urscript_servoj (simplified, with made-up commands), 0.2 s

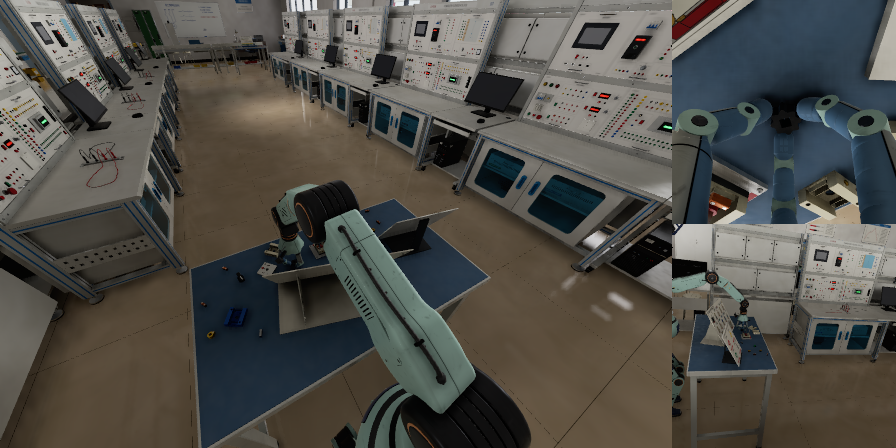R joints 1 56 70 0 47 -11, 610 -13 15, 0 0 -100, 99 16 0, 24, tips 0 -20 146, 18 10 146, -17 10 146. Torso joints 290. Base. Camera 41 164 748, 61 -41 -68, -56 -83 0
servoj([0.0215, 0.9773, 1.2203, 0.0085, 0.8207, -0.1843])
rq_move(211)
set_thumb([0.000, -0.020, 0.146])
set_index([0.018, 0.010, 0.146])
set_middle([-0.017, 0.010, 0.146])
set_torso([0.290])
set_base([0.000, 0.000, 0.0000])

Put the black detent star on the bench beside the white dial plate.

rq_move(203)
set_thumb([0.000, -0.022, 0.146])
set_index([0.020, 0.011, 0.146])
set_middle([-0.019, 0.011, 0.146])
